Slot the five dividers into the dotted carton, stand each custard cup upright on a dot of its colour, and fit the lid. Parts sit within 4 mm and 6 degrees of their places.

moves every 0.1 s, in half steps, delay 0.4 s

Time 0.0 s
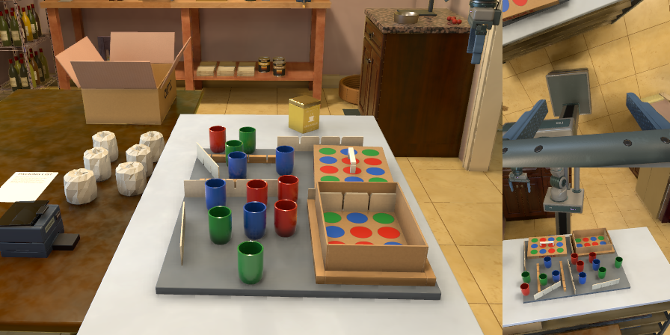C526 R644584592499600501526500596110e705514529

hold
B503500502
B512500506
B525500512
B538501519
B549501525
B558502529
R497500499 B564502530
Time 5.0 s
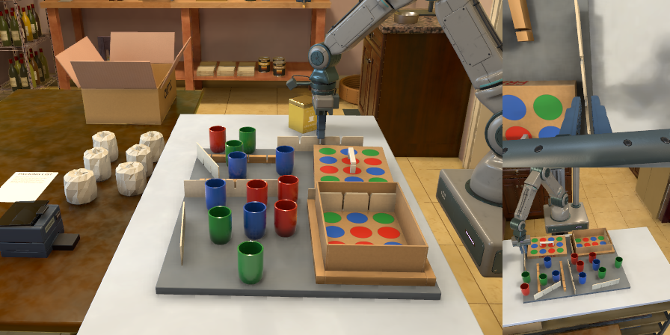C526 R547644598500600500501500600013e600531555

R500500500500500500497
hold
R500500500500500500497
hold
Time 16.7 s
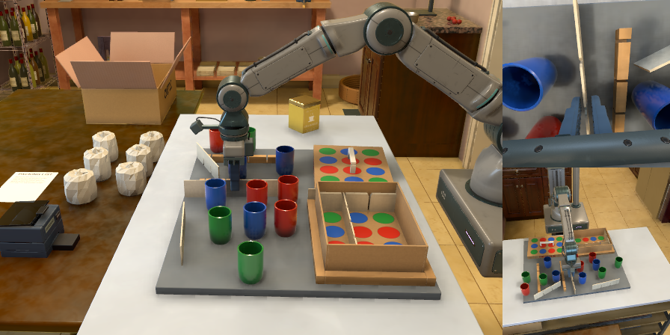C526 R488648529500600499499501600014e569553528

R500500500500500500497
hold
R500490500
R500476500
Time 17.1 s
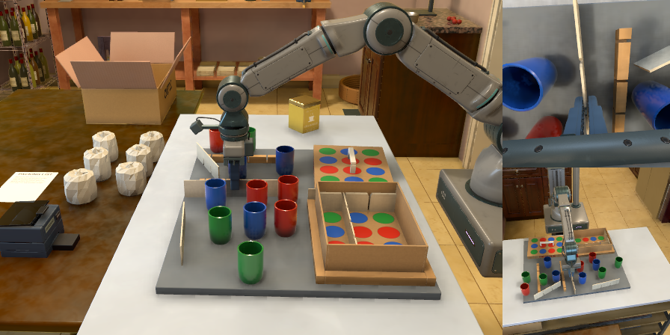C526 R488648529500600499499501600006e568553528

R500450500
R500424500
R503404497500498500500
R512398493
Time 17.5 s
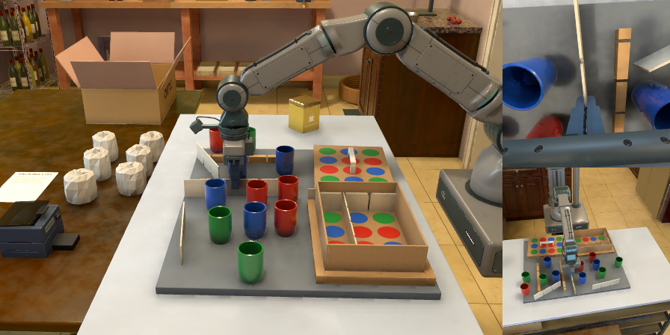C526 R488646529500600500499500600002e569553528

R529418481500488500500
R552452468500476500500
R570482456500466500500
R579494450500462500500e558446498
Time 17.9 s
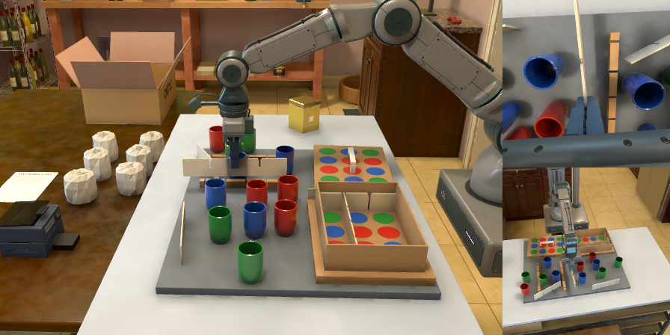C526 R489628529500600500498500600002e574546527

R581498451500460500500
R581500451499460498500
R581500449499460498500
R582500446500462500500
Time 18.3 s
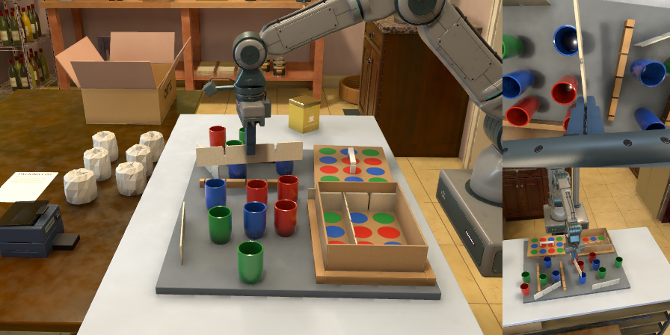C526 R499622522499600500481500598002e582538526

R582500448500462500500
R582498448502462499500
R581498449501462497500
R581500449499462498500
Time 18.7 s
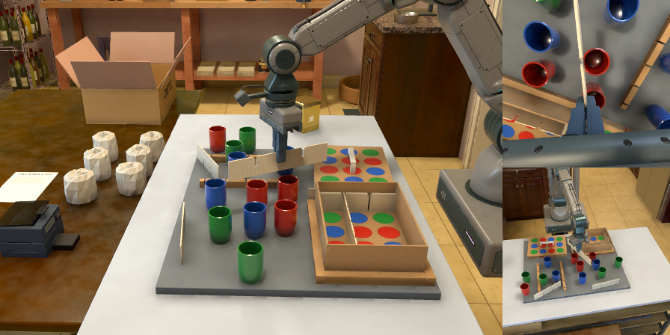C526 R517622510499600499451500587002e597527524

R581500449500462500500
R582500448500460500500
R582500448500460500500
R581500449499462498500
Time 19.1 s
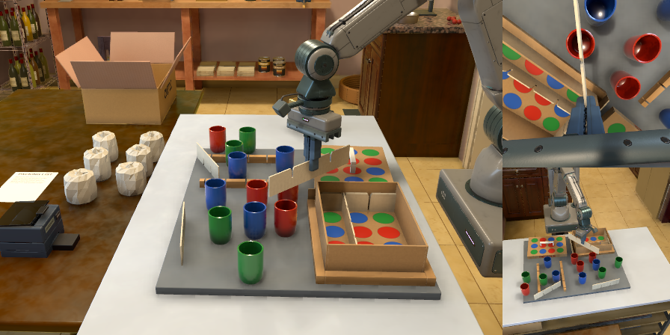C526 R534622499500600500430500571002e608521522

R577504451499462498500
R572512455500464500500
R559518465500470500500
R542516476499480498500
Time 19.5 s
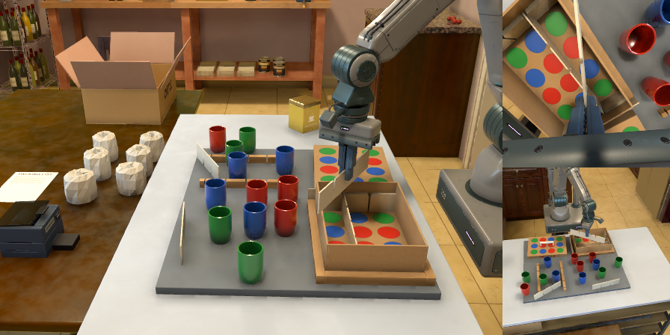C526 R548622490499600500414499552002e616518520

R521512487499488498500
R507506495
hold
hold
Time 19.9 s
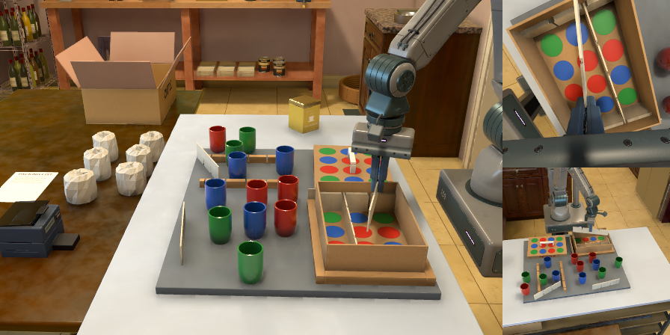C526 R563625480500600500404499529002e624515518

R500508500
R500516500
R500522500
R500522500500496500500
R500520500500484500500
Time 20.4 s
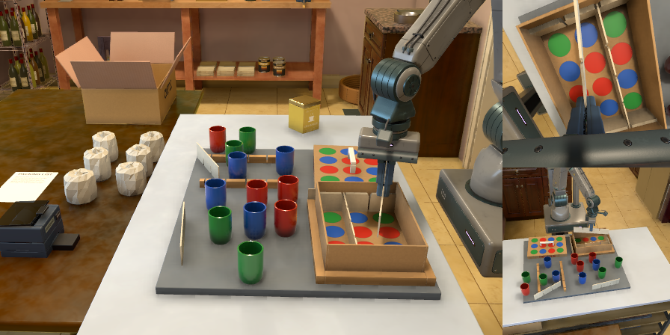C526 R564626480500600500404500527002e624515518

R500518500501474502500
R500518500500468500500
R500518500500470500500
R498518501498480501500
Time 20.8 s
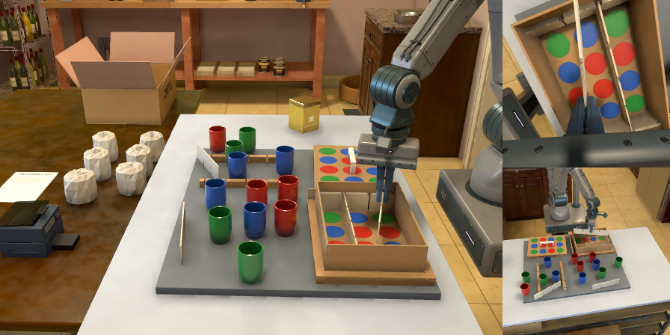C526 R564630480500600500403500525002e620516517

R500518500
R500518500
R500522500
R500528500
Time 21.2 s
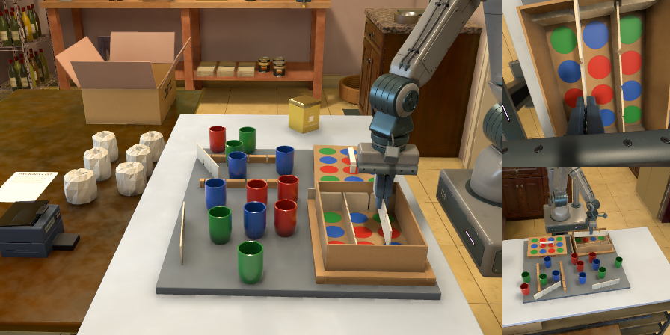C526 R563634480500600500400500505002e618517518

R501532502
R501534502
R500532500
R500528500
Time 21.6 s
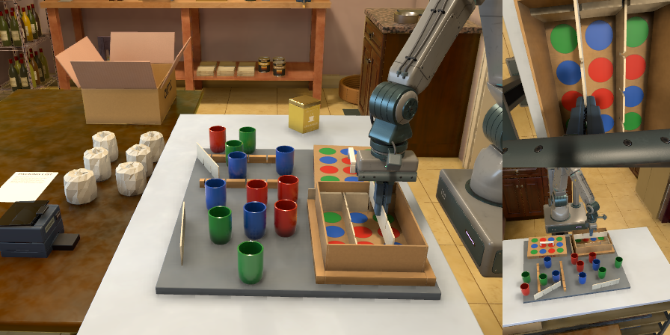C526 R563638480499600500400499503002e614518517

R500522500
R500512500
hold
hold
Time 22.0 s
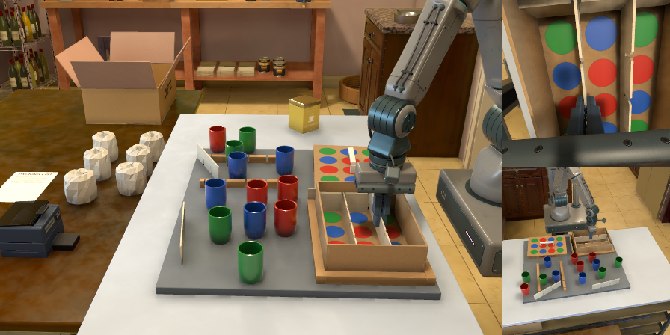C526 R563645480499600500400499503002e609521516

R500502500500500500512
hold
hold
hold
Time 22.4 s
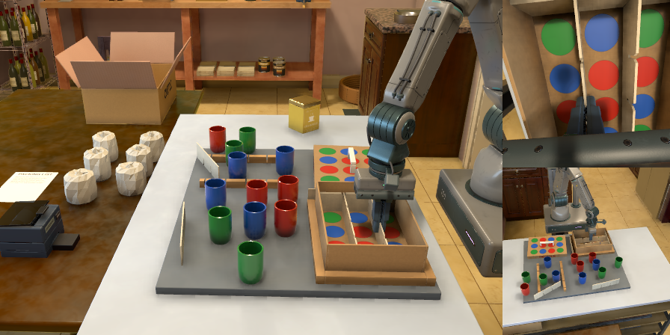C526 R563647480499600500400499503002e608521516

R501490502
R501474502
R500448500
R497422499499498503500
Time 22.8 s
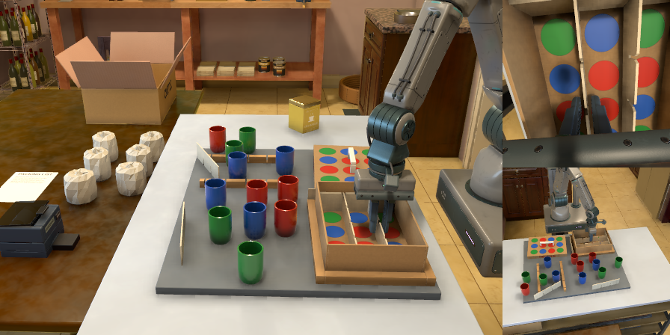C526 R563647480499600500400499503014e608521515

R481410501500498504500
R457412505500496506500
R426436509500496506500
R402466515500496506500
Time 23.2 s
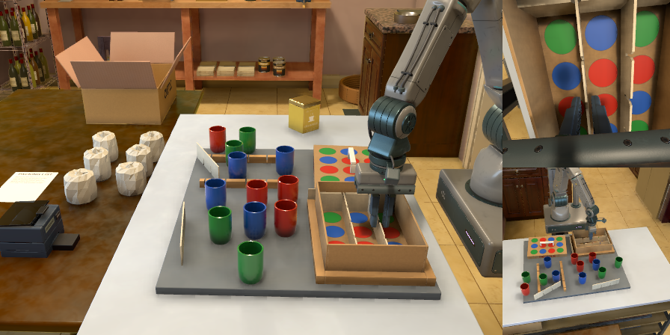C526 R563642480499600500400499503014e612519517

R390490518500498504500
R387500515500496506500
R387502515500496506500
R387502515500496506500
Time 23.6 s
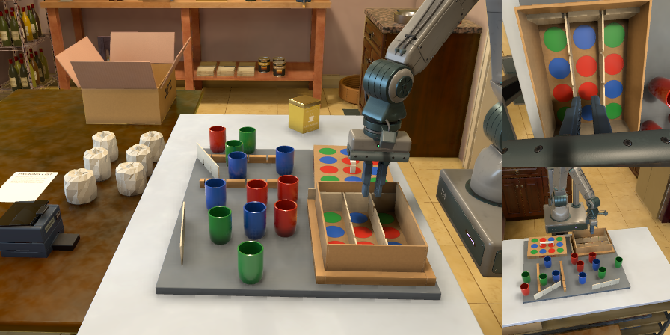C526 R553624481494600500400494501014e617517519

R388502516499498507500
R388502516499498507500
R389502514499498507500
R387502515500496506500
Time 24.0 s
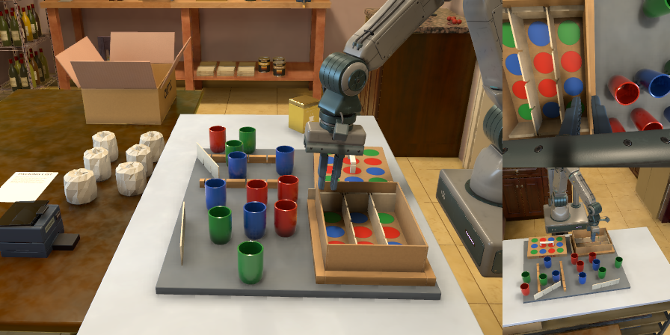C526 R530624484491600500400491498014e602524520

R387502515500496506500
R387500515499496509500
R389500514
R387500515499498507500
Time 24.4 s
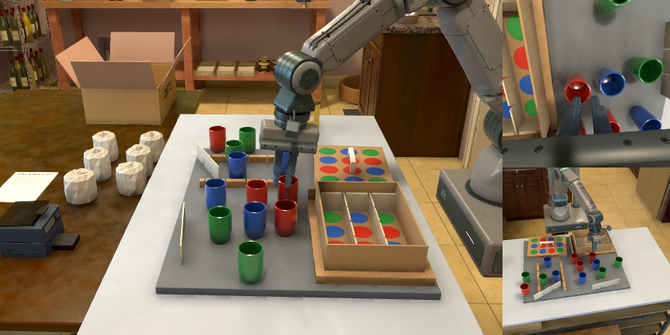C526 R510624488488599499401488497014e591530521

R389502514500496506500
R392500512501496508500
R413500510500498506500
R438500508
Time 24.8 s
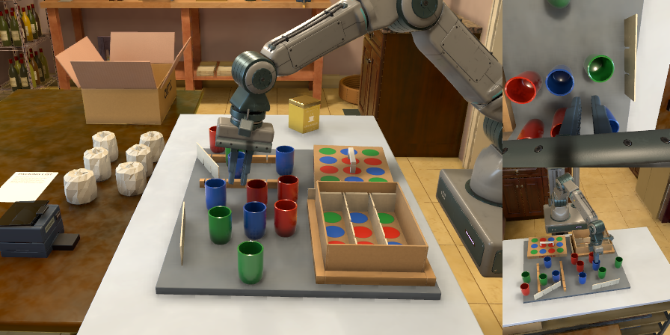C526 R485624491484599499402483494014e573547520

R466498506500500504500
hold
hold
hold
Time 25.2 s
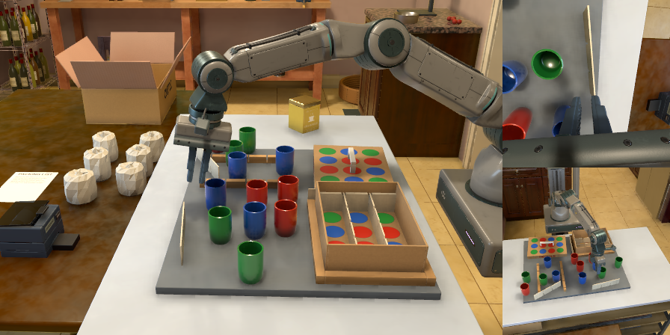C526 R467625494480598499402480492014e563562518

R498500501
hold
hold
R498514494500500500504
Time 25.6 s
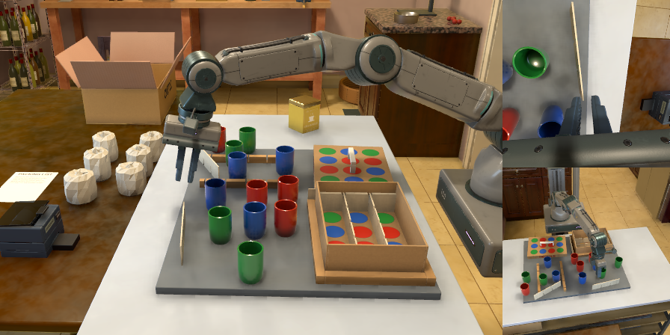C526 R463624495479598498403479492014e561567516

R494532490
R490560487
R490580487
R496582491
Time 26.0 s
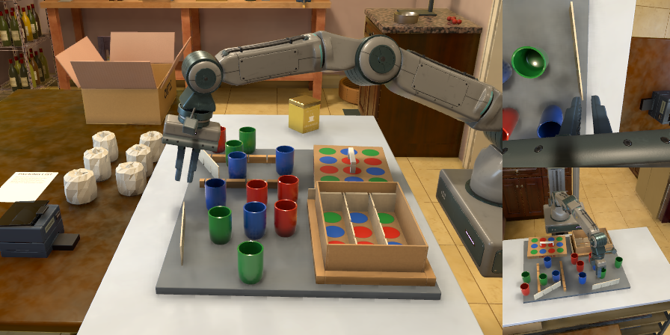C526 R462624495478598499403478492014e560568516

R500570496
R500548500
R501534502
R500518500
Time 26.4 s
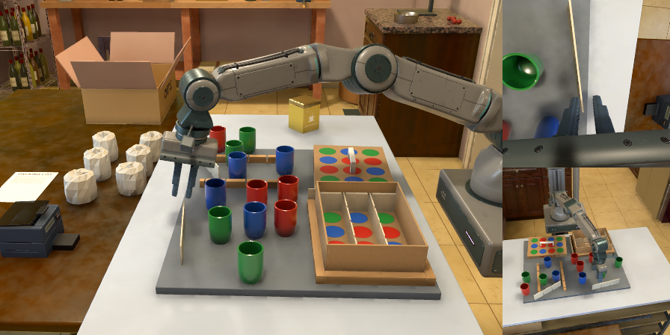C526 R460637492479598499403479492018e558574515

hold
R500498500
hold
R500498500500500500497
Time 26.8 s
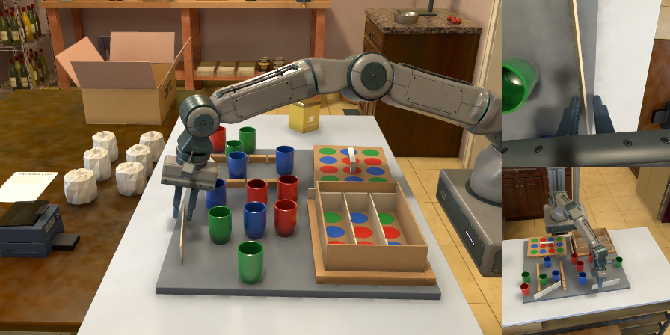C526 R460647492479598499403479492018e557576515

hold
R500500500500500500497
R500500500499500498497
R500500500499500498497
R500500500500500500497
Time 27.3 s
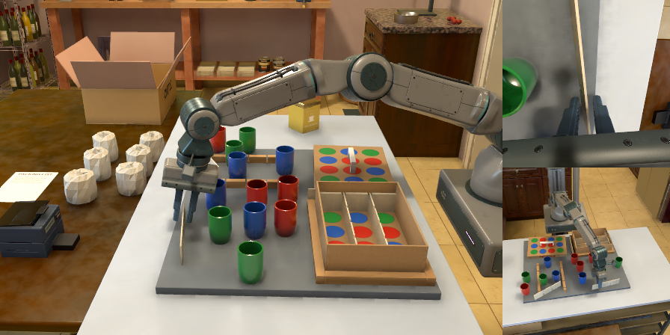C526 R460647492478598499403478492016e557576515

hold
R501500502500500500497
hold
R500500500
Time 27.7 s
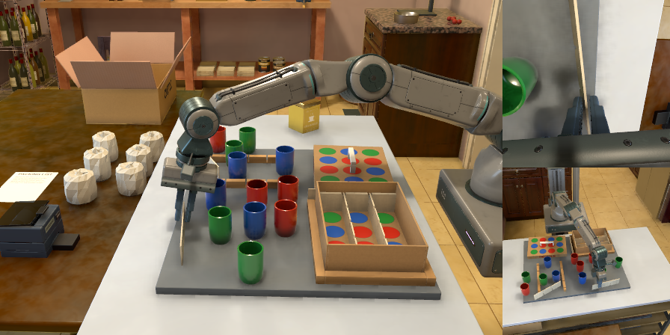C526 R460647492479598498402479493008e557577515

R500496500
R499482498501500502497
R499462498
R502428499
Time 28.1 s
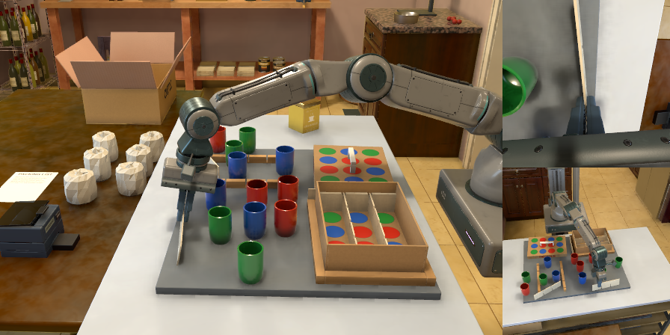C526 R460647492479598498403479492002e557577515

R504404500500500500507
R516396498499504498500
R534410492499512498500
R564442486500524496500
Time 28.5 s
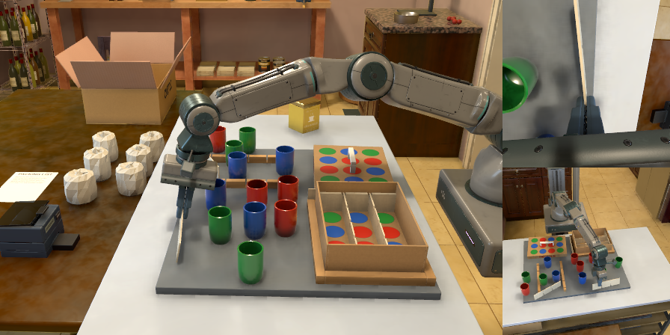C526 R460642492478598499403478492001e558574515

R593476483500534494500
R610496482500540494500
R612500482500542494500
R611500480499542492500
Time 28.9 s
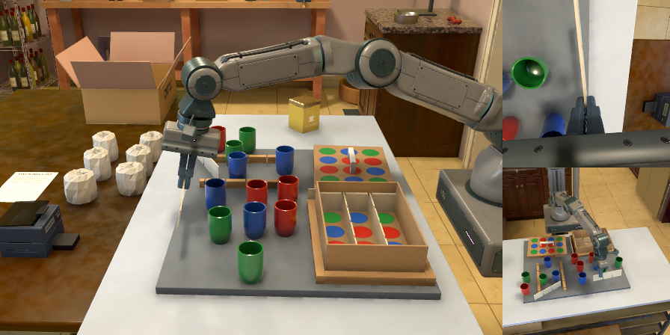C526 R465623491479598499402479498002e564562514

R612502477499540492500
R612500477499540492500
R612498477497540493500
R610500478497542493500
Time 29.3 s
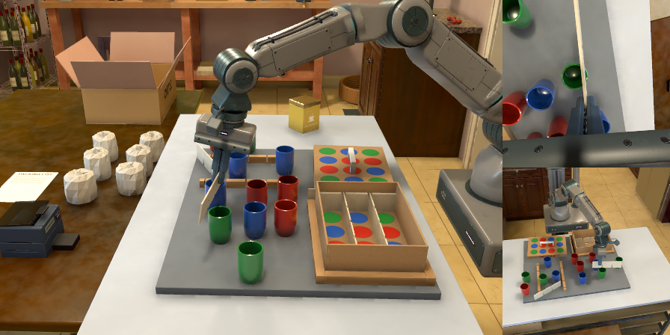C526 R486622487483598504405483525002e578542514

R610500478497542493500
R611500475495540493500
R611498475496540495500
R610500478496540495500
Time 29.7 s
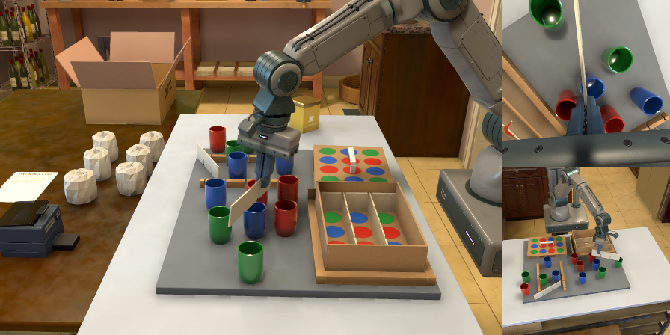C526 R506622482488599506413487548002e588533512

R609500476495542493500
R609500476495540493500
R608500474494540496500
R603506477495540498500
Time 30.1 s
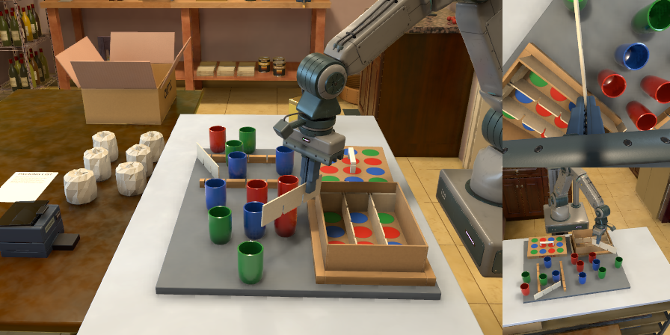C526 R531622476494600505433492574002e606523510

R594512480495538498500
R570518486497528497500
R544516490497518497500
R519510494
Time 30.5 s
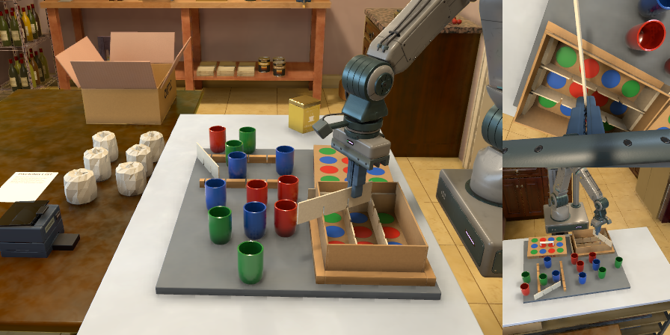C526 R551622472498600503453497588002e616519511

hold
R502500499500500500500
hold
hold
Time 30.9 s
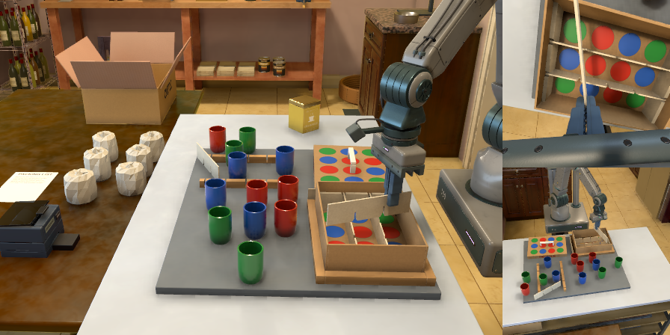C526 R566625468500600500473500596002e624516511

R501510502
R501518502
R500524500500502500500
R501522497500506500500
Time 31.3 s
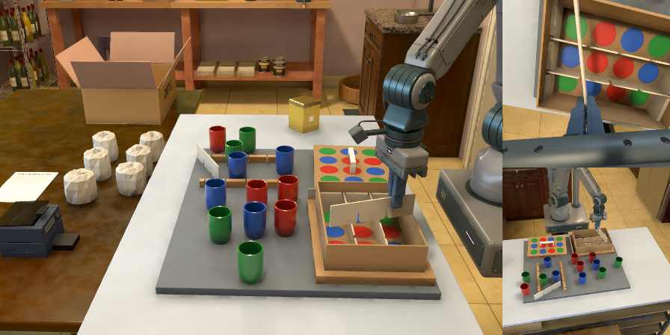C526 R567626468500600500474500597002e624516511

R501520493500520500500
R502518488500532500500
R503518486500538500500
R503516486500536500500
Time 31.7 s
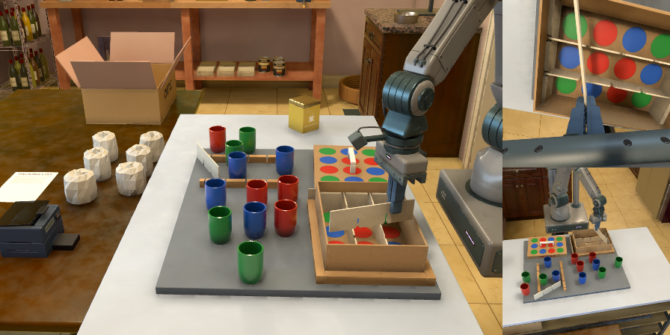C526 R567630468500600500476500597002e622517510

R501516491498524501500
R498516496
R500520500
R500524500
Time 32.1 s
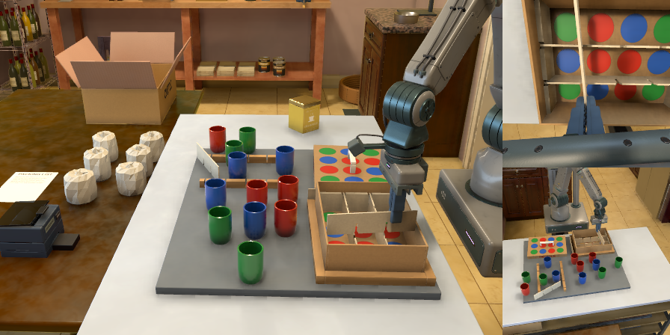C526 R567633466500600500496500600002e620518508

R500528500
R500532500
R501534502
R501534502
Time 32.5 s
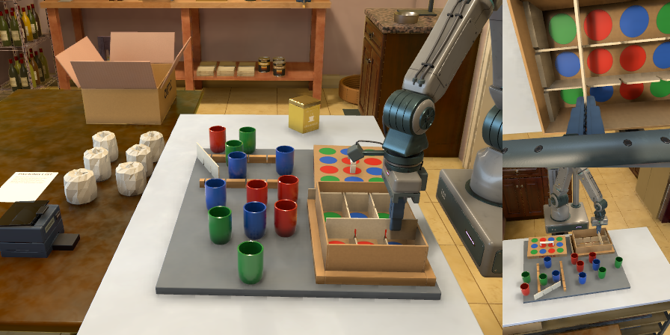C526 R567637465500600499503501600002e618519507

R500532500
R500526500
R502516499
hold
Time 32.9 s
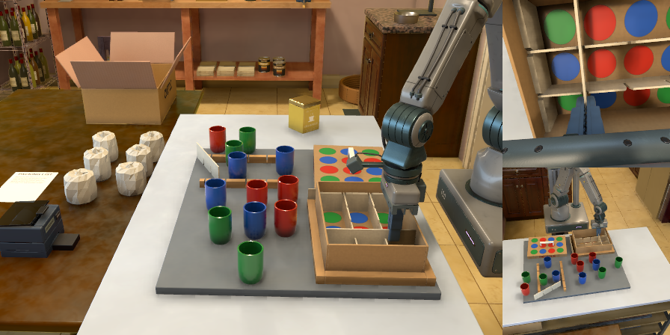C526 R567643465500600499503501600002e614520504

hold
R501508502502500499512
hold
hold
hold
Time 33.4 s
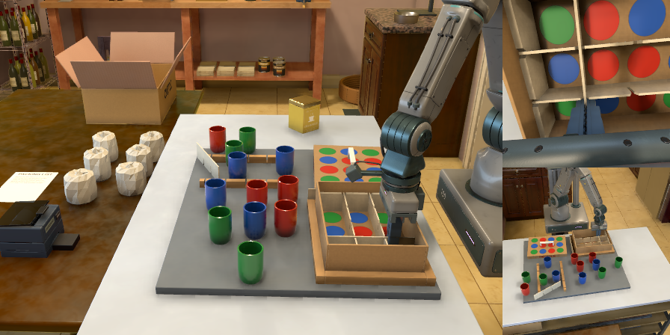C526 R567646465500600499503501600002e611522503

R500488500
R499470498
R500444500498504501500
R499418503498510501500
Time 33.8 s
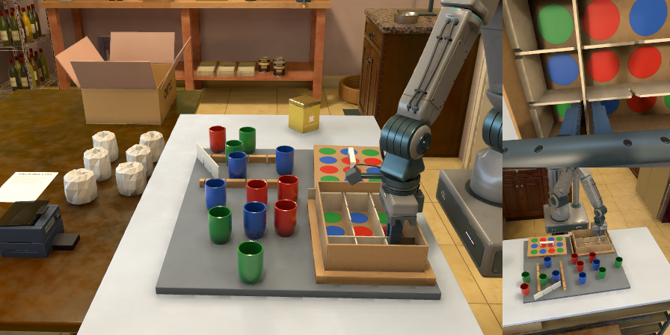C526 R567648465500600500503500600014e611522502

R486406514498518501500
R466412532500526500500
R442436554502530499500
R425468570502530499500
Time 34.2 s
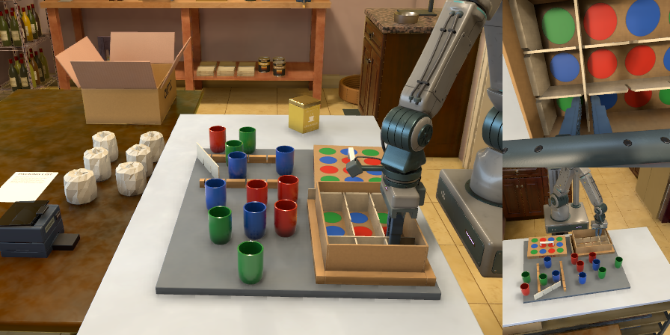C526 R567640465500600499505501600014e617519506

R418490578500528500500
R414500579500526500500
R415502581500526500500
R414502579500526500500
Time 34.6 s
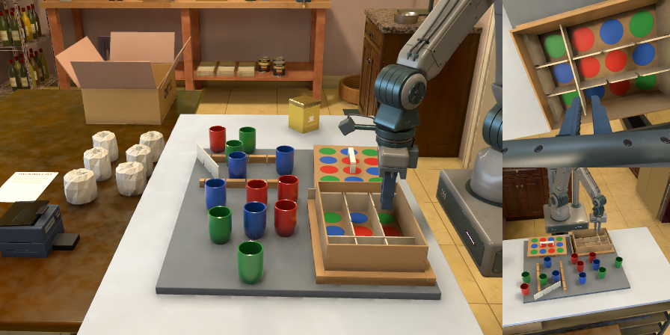C526 R559624473499600499523501597014e621517511

R416502578500526500500
R416502580500524500500
R415502581501526502500
R415500581501526502500
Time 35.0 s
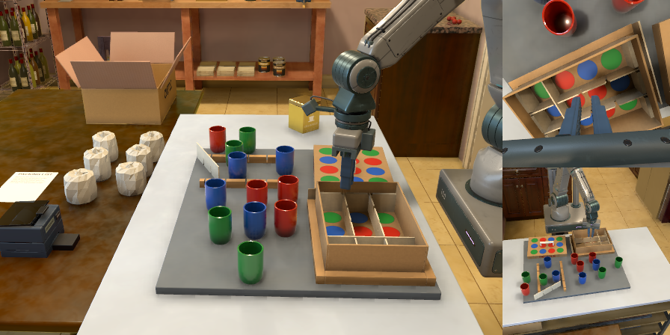C526 R544624487499600499539501592014e615519513

R414500579500526500500
R416502578500526500500
R416502578500526500500
R416502578501524502500e436546529
